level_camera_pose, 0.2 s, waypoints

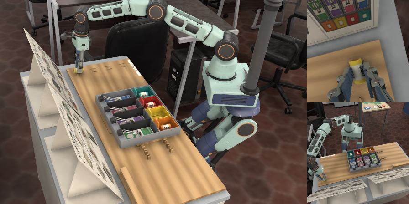R -302 1057 1660, -10 99 -4, -41 0 91, 24. Base. Camera 1103, 4 60 80, 100 -7 0
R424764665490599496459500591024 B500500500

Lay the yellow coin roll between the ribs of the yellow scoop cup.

R429747661492600496459500591015 B499500500
